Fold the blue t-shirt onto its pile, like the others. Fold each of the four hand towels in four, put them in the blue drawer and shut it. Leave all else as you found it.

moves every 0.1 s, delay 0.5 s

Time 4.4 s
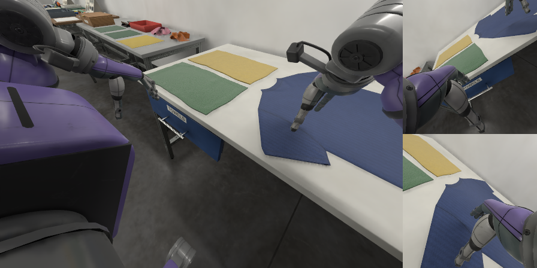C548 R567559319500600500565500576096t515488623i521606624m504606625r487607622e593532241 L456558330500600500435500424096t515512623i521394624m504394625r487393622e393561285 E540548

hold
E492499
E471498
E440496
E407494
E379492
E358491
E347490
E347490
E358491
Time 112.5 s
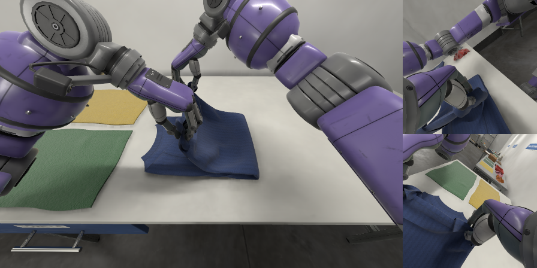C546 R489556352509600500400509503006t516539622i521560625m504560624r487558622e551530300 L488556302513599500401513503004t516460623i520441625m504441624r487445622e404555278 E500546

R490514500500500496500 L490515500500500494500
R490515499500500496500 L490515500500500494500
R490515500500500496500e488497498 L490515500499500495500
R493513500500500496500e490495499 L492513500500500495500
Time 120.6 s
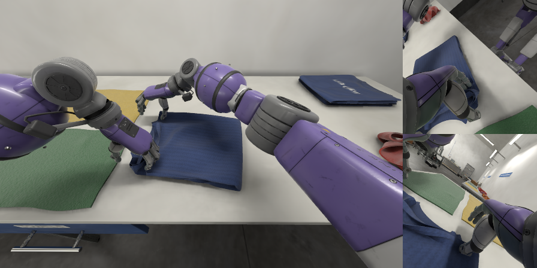C546 R453580354466594501406466503062t515508625i521585626m504585625r487585622e535543298 L453581301466594501406466503063t515492624i520414626m504415625r487415622e389549264 E500546

R506482496500500490500 L502481501499500491500
R506483496500500491500 L502483501499500491500
R503489497499500494500 L501490501
R502496499 L501497500500500498500
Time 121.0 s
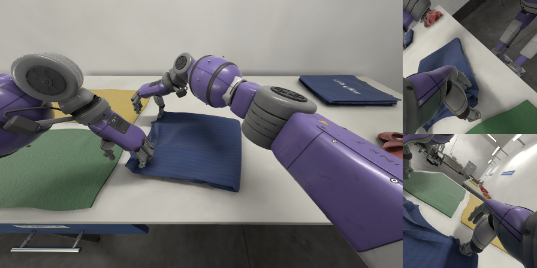C546 R452576354472596501404472503062t515508625i521585626m504585625r487585622e534536299 L451576302473596501404473503062t515492624i520415626m504414625r487415622e387547262 E500546

R500500500500500500500
hold
hold
R501501500500501499500t500499500i500502500m500501500r500501500 L500501501500501500500t500501500i501499500m500499500r500498500
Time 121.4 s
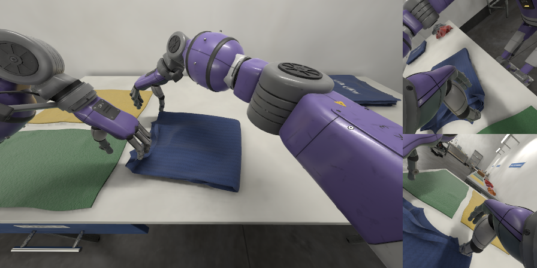C546 R455569352485599501401485503062t515508625i521585626m504585625r487585622e534528299 L453569302485599500401485503062t515492624i520415626m504414625r487415622e386546261 E500546

R509505501500503497500r500502500 L504505504500503498500i501498500
R517510501499506494500t500498500i500503500m500503500r500503500 L508510506499506495500t500502500i500497500m500498500r500497500
R522513501499508493500m500502500 L510513507499508494500t500502500m500498500
R522514501499508492500t500497500i500503500m500503500r500503500 L509514507499508494500t500503500i500497500m500497500r500497500
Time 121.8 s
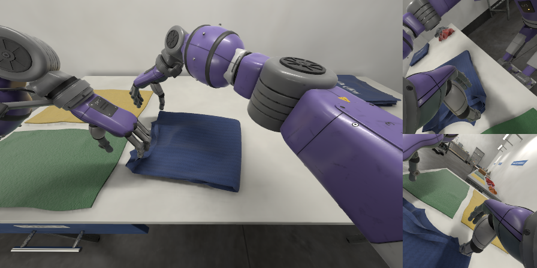C546 R455569352486599501401486503062t515508625i521585626m504585625r487585622e534528299 L453569302486599500401486503062t515492624i520415626m504414625r487415622e386546260 E500546

R522513501499507492500e516494501 L510514507500508494500
R521513501499507493500 L509513507500507494500i500499500
R514510501499505496500 L506511505500504496500
R505509500 L502509502
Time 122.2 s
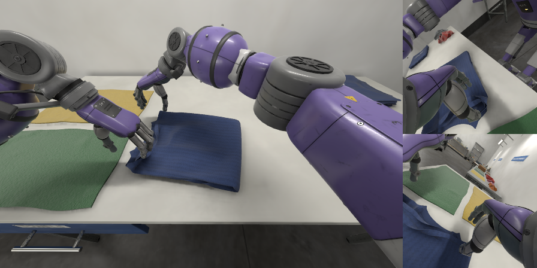C546 R460572352492600500401492510065t515507625i521587626m504587625r487588622e540528300 L455571304491600500401491510065t515493625i521413626m504413625r487412622e388549262 E500546

R500508499 L500508500
R499508499 L499507500500500500500
R500508500 L500507500
R500508500 L500508500
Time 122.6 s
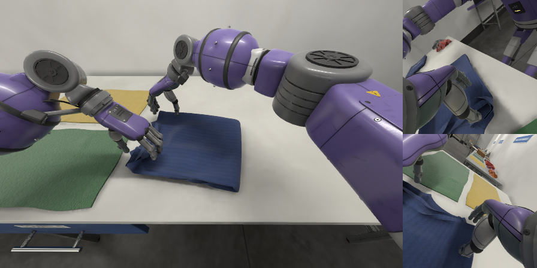C546 R469577353502600500402502520070t515505625i521589626m504589625r487590622e546527300 L459577307499600500402499520070t515495625i521411626m504411625r487410622e391553264 E500546

R500507500 L500508499
R499507500 L500508500e498499498
R500507500 L500507500
R500507500 L500507500
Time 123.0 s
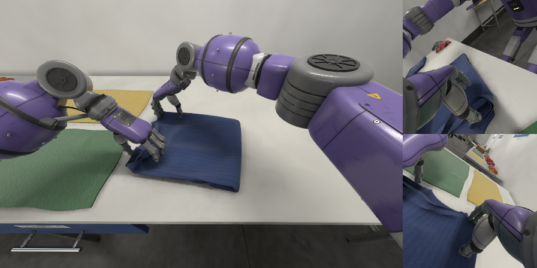C546 R470581353503600499402503521070t515504625i521589626m504589625r487590622e546529300 L459580307500600500402500521070t515495625i521411626m504411625r487410622e390555263 E500546

R500505500
hold
hold
hold
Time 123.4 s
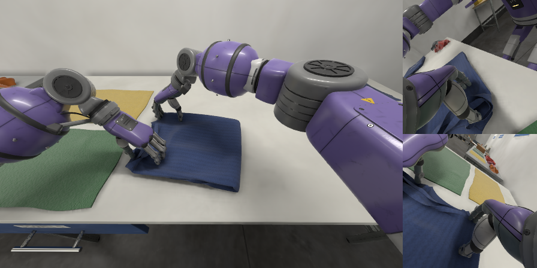C546 R470584353503600499402503521070t515504625i521589626m504589625r487590622e546530300 L459584307500600500402500521070t515495625i521411626m504411625r487410622e390555262 E500546

Rt501501500
Ri499500499
R500503500 L499502500
Rt500503500i500498500m500498500r500498500 L500503500t500498500i500502500m500502500r501502500
R501503500t500506500i500496501r500494500 Lt500494500r501506500
R502503500t501515500i500492501m500495500r500494500 L502502500t501486500i500507500m500504500
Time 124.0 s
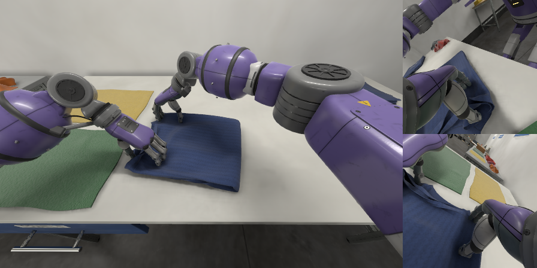C546 R470585353502600499402502521070t515504625i521589625m504589625r487590622e546531300 L459585307500600500402500521070t515495625i521411626m504411625r487410622e390555262 E500546

R503503499t501523499i500487500m500493500r500495500 L502502500t501478499i500512500m500507500r500505500
R503503499t501522498i500487499m500493499r500496500 L502502500t501479497i500513499m500508499r500504500
R503503500t501518496i500487498m500491499r500493500 L502502500t501484497i500513499m500510500r500507500
R503503500500500499500t501511498i500490499m500490500r500490500 L502502500t500493498m500507500r500507500
R503503500t500503499i500494499r500490500 Lt500503501i500504500m500503501r500504500
R503503500t500499500i500497500 L501502500t499511502i500499500
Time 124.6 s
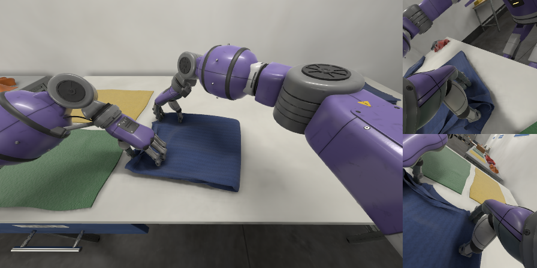C546 R470585353502600499402502521064t515508625i521587626m504587625r487585622e546531300 L460585307501600500402501521062t515490625i521413626m504413625r488415622e390555262 E500546

R504503500t499496501i500501500m500499500r500499500 L502502500t499514502i500497500m500498501r500499500
R504503500t499493502i500502501r500502500 L503502499t499509501i500499500m500501500r500501500
R504503500t499492502i500503501m500501501r500504500 Lt499506501m500501501
R504503500t500496501i500500501m500498501r500501500 L502502499t500499501i500502501m500503501r500504500
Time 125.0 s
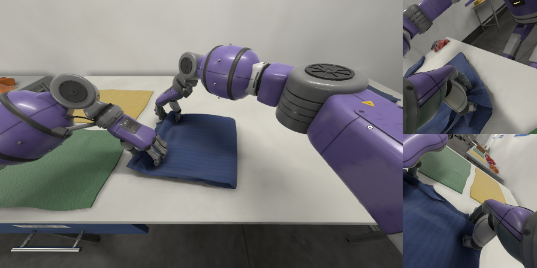C546 R471585352503600500402503521031t516528622i521572625m504576624r487576622e548531300 L461585307500600500402500521030t516469622i521426625m504424624r488423622e390556263 E500546

Rt500498500i500499500r500499500 L503502500t500494499i500501500m500500501r500505500
R504504500t500502500i500496500m500496500r500496500 L503502500t501485497i500506499m500502499r500505500
R504504500t500505499m500498499r500494500 L502503499t502477495i500510498m500505499r500505500
R504504500t501513498i500493499m500497499 L502502499t502480495i500510498
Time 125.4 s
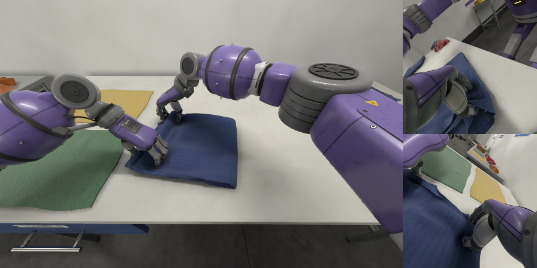C546 R472585352502600500402502521036t515523624i521574625m504575625r487574622e549531300 L462585306500600500402500520042t515482624i521425625m504425625r488423622e391556263 E500546

R504504500t502520495i500489497m500494498r500496500 L502502500t501486496i500509498m500505499r500504500
R504504500t502520495i500488497 L502502500t500491498i500508499m500505500r500504500
R504504500t501516495m500494499r500497500 L502502500i500507499r500504500
R503503500t501512496i500491498m500495499r500497500 L502502500i500507499m500504500r500504500
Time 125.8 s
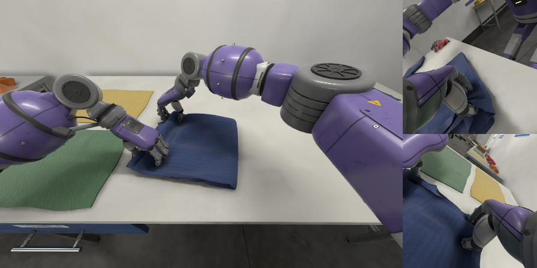C546 R473585352502600500402502521036t515522624i521573625m504574626r487573622e550531300 L463585306500600500402500520030t515474623i521429624m504428624r488428622e391556263 E500546

R503503500t500510497 L502502500t500494498i500507498m500504499r500504500
R503504500t500510497i499491498m500496499r500498500e501497500 L502502499t500493497i500508498m500504499r500504500
R503504500m500495500r500498500 L502502499
R504504500t500510497 L502502500t500492498m500503500
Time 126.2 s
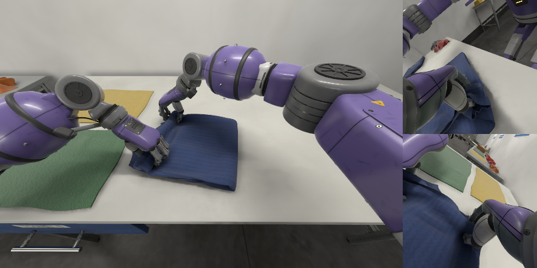C546 R474585352503600500402503521018t516535622i521567624m504570624r487568622e551531300 L464585306500600500402500521008t517458620i521437624m504434624r488433622e392556264 E500546

R503504500t500511497i500490498r500498499 Li499508498r500502500
Rt500511496m501495499r500497499 L501502500t500491497m500503499
Rt500512496i500489498 Lt500491497i499509498m500504499r500502500
Ri500489497m501494499r500497500 Lt500490496i500510497r500502500
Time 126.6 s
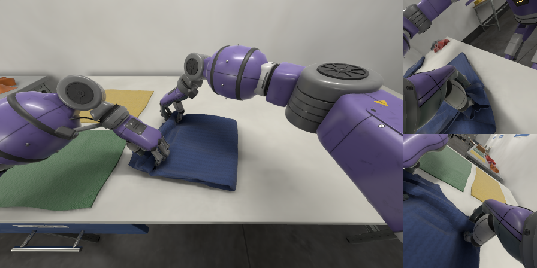C546 R475586352502600500402502521014t517537621i521565624m504568624r487566622e552530300 L465586306500600500402500520005t517458620i521439624m504437623r488438622e392557264 E500546

hold
Rt500513496i500489497 Lm500504499r500502500
Rr500498500
Rt500514495m500495498 L500503500t500489496
Ri500488497m500494499r500497500 Li499510497
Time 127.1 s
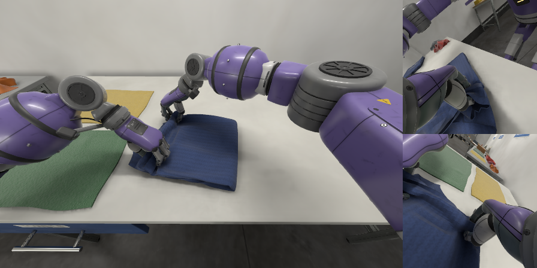C546 R475585352502600500402502521012t517537622i521564625m504565625r487563622e553530300 L465586306500600500402500520004t517458621i521439624m504439624r488441622e392557264 E500546

Rm500494498
hold
Rt500515494i499488496m500494498 Lt500488496i500511497m501504499r500501499
hold
hold
Lt500487495m500505498r500502500
Rr501498499 Li499512496
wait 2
R504500500 L502498500
R505495500 L503493500
R505491500 L504490500
R504489499 L504489499
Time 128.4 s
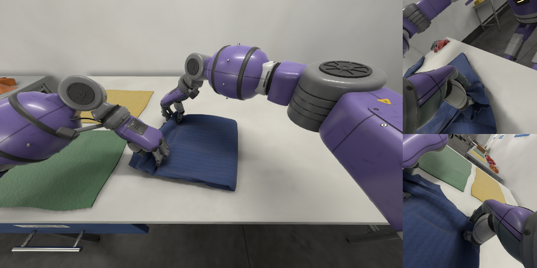C546 R475585352502600500402502521011t517538623i521563625m504564625r487560622e553530300 L465586306500600500402500520003t517458622i520439625m504440625r488444622e392557264 E500546

R504488499i500488496 L504488499
R504488500 L503488499
R504488500 L503488499
R504488499 L504488499
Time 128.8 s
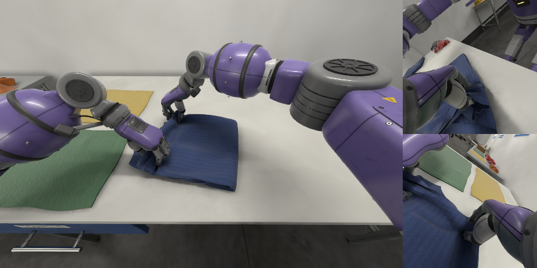C546 R477583351503600499402503521010t517538622i521563625m504562624r488560622e554529300 L466583306500600500402500521003t517458622i520439625m504441624r488444622e393556265 E500546

R503488499 L504488499
R503488499 L504488499
R503489499 L503489500
R504488500 L503489500
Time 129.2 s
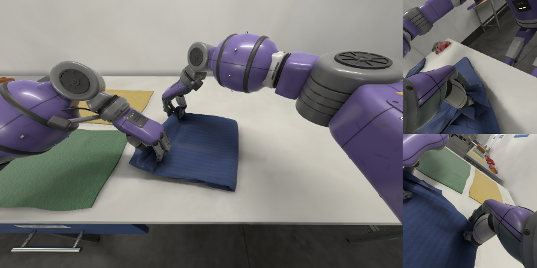C546 R478579351503600500402503521009t517538622i521563625m504562624r488560622e555527300 L467579305500600500402500521003t517458622i520439625m504441624r488444622e393555267 E500546

R504488500 L503489499
R504489499 L504489499
R502493499 L503493499
hold
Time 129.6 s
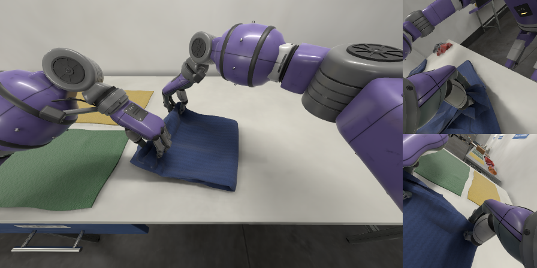C546 R480573351503600500402503521009t517538622i521563625m504562624r488560622e557524300 L469573305500600500402500521003t517458622i520439625m504441624r488444622e395553270 E500546

L499500500
hold
hold
hold
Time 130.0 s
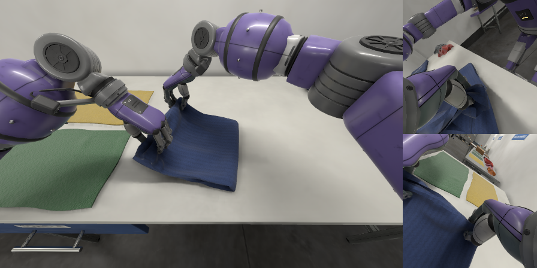C546 R481569350503600500402503521009t517538622i521563625m504562624r488560622e559522299 L470569305500600500402500521003t517458622i520439625m504441624r488444622e396552272 E500546

R498506501e498500500 L498505501
R495511501e495502501 L495510501499500499500
R494513501 L494513501499500498500
R495513501 L494513502500500498500
R495513501 L494513502500500498500
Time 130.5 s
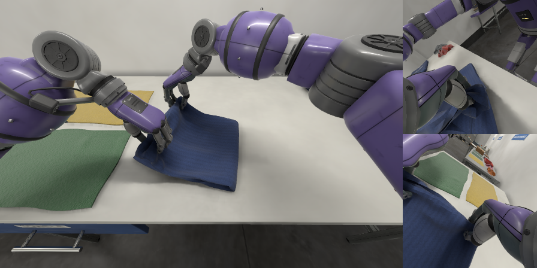C546 R481569350503600499402503521009t517538622i521563625m504562624r488560622e559522299 L470569304500600500402500521003t517458622i520439625m504441624r488444622e396552272 E500546

R495513501 L494512501500500498500
R495513501 L494512501500500498500
R495513501 L494512501500500498500
R495513502 L494513501499500498500
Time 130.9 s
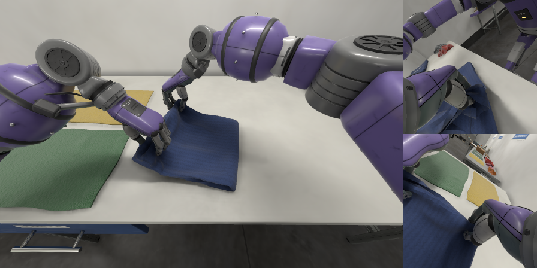C546 R479573351503600499402503521009t517538622i521563625m504562624r488560622e557523300 L469572305502600499402502521003t517458622i520439625m504441624r488444622e394554269 E500546

R495512501 L494512501
R496507500 L495507501500500499500t500488495i500512496
R499503500 L497503501t500489496i500511497m500504499e497497497
L497501501t500494498i500509497m500503499r500499500
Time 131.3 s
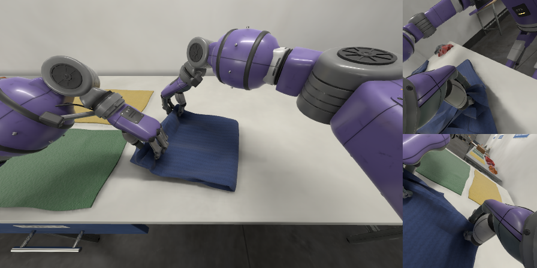C546 R477578351503600499402503521009t517538622i521563625m504562624r488560622e554527300 L466578305505600499402505521003t517458622i520439625m504440624r488444622e392556265 E500546

L497500501t499504501i500503499m500499500r500495500
L497500501t498511502i500497500m500495500r500492500
L497500501i500498500m500497500r500495500
L497500500t499514501i500492500m500493500r500492500
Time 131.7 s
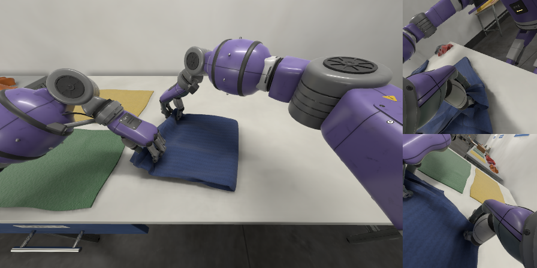C546 R475582351503600499402503521009t517538622i521563625m504562624r488560622e552529300 L464582306507600499402507521003t517458622i520439625m504440624r488444622e391556263 E500546

L497500500t500505501i500497500m500498501r500498500
L497500501t500507500i500493500m500494500r500493500
L497500501t500501500i500498500m500498500r500497500
L497500501t500507500i500493500m500493500r500492500
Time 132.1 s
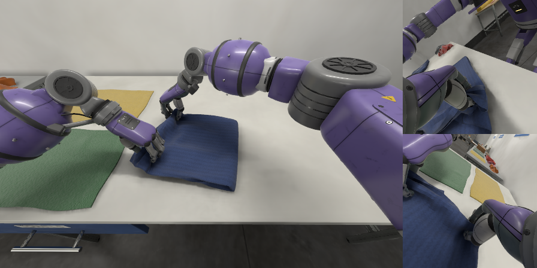C546 R475582351503600499402503521009t517538622i521563625m504562624r488560622e553529300 L463582306507600499402507521012t516465624i521438625m504438625r488438622e390556262 E500546

L497499501t500502500i500499500m500498500r500498500
L498497501t500507500i500494500m500494500r500494500
L499496500t500502500i500499500m500498500r500499500
L499495500t500507500i500493500m500493500r500493500
